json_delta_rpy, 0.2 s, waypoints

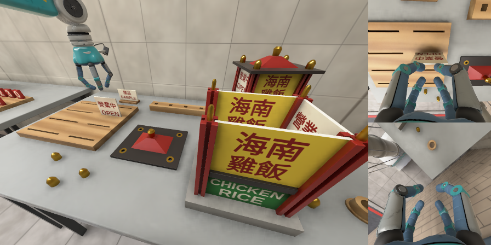R 273 -399 323, 0 0 -100, 8 -100 0, 37, tips 0 -25 123, 25 0 124, 0 25 123, -25 0 123. L 522 447 154, 0 -1 -100, 74 -67 1, 28, tips 0 21 123, 21 0 123, 0 -21 123, -21 0 123. Base. Head 15 35. Camera 162 23 305, 79 21 -57, 26 -97 0

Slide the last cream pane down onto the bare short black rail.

{"right": {"position": {"x": -0.2, "y": 0.1, "z": 0.1}, "thumb": {"thumb_x": 0.0, "thumb_y": -0.5, "thumb_z": 0.0}, "index": {"index_x": 0.6, "index_y": 0.0, "index_z": 0.0}, "middle": {"middle_x": 0.0, "middle_y": -0.3, "middle_z": 0.0}, "ring": {"ring_x": 0.3, "ring_y": 0.0, "ring_z": 0.0}}, "left": {"position": {"x": -0.7, "y": 1.0, "z": -31.5}, "rotation": {"roll": 0.0, "pitch": -0.1, "yaw": 0.0}, "thumb": {"thumb_x": 0.0, "thumb_y": 0.1, "thumb_z": 0.0}, "index": {"index_x": -0.4, "index_y": 0.0, "index_z": 0.0}, "middle": {"middle_x": 0.0, "middle_y": -0.1, "middle_z": 0.0}, "ring": {"ring_x": -0.1, "ring_y": 0.0, "ring_z": 0.0}}, "head": {"pan": -0.1, "tilt": 0.0}}
